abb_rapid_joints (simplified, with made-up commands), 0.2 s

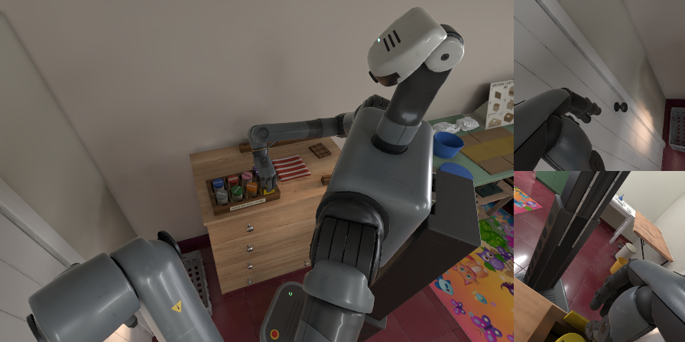R joints 13 49 -31 113 88 -96 -89, 371 -190 106, -4 1 -100, -69 72 3, 14, tips 17 32 124, 25 62 125, 6 62 125, -13 40 65. L joints -11 60 49 133 76 -101 17, 398 458 457, 0 0 -100, -100 0 0, 96, tips 17 13 122, 29 -106 123, 6 -107 125, -18 -107 121. Torso joints 928. Base. Camera 116 473 920, 30 -63 -72, -89 -45 2
T_ROB_R: MoveAbsJ [13.4,49.2,-31.1,112.6,87.8,-95.8,-89.0], v10, fine, tool0;
T_ROB_R: g_MoveTo 13.5;
T_ROB_R: Set_thumb [16.8,31.8,123.8];
T_ROB_R: Set_index [24.9,62.0,124.7];
T_ROB_R: Set_middle [5.6,61.7,124.6];
T_ROB_R: Set_ring [-13.2,40.5,64.9];
T_ROB_L: MoveAbsJ [-10.9,60.2,48.7,132.8,75.7,-100.7,16.9], v10, fine, tool0;
T_ROB_L: g_MoveTo 96.0;
T_ROB_L: Set_thumb [16.8,12.6,122.0];
T_ROB_L: Set_index [29.1,-106.0,123.5];
T_ROB_L: Set_middle [5.6,-106.9,124.6];
T_ROB_L: Set_ring [-18.0,-107.0,121.0];
Set_torso [927.8];
Set_base [0.0,0.0,0.0];

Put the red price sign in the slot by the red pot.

T_ROB_R: MoveAbsJ [10.9,51.3,-26.9,114.1,89.8,-94.3,-85.7], v100, fine, tool0;
T_ROB_R: g_MoveTo 13.6;
T_ROB_R: Set_thumb [17.0,31.5,124.0];
T_ROB_R: Set_index [24.8,62.1,124.7];
T_ROB_R: Set_middle [5.6,62.2,124.2];
T_ROB_R: Set_ring [-13.2,40.7,66.6];
T_ROB_L: MoveAbsJ [-10.9,60.3,48.7,132.9,75.8,-100.7,17.0], v10, fine, tool0;
